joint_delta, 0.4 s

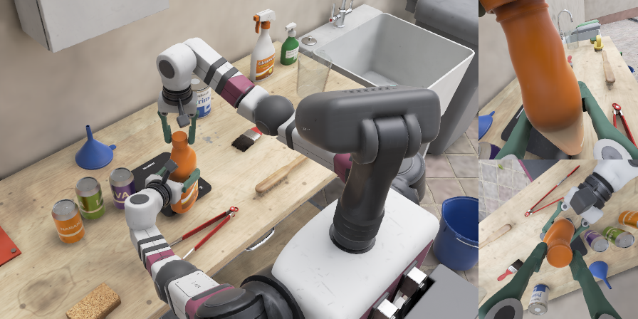R joints 82 14 33 -162 112 -123, 595 -105 276, 0 0 -100, 72 70 0, 39. L joints 47 -6 30 -96 49 -98, 597 -109 151, 36 -89 -26, -93 -38 0, 58. Torso joints 886. Camera -143 464 1080, 50 -53 -69, -70 -71 4

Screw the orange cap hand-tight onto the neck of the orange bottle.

R488500524504513212476 L508506492501519510490
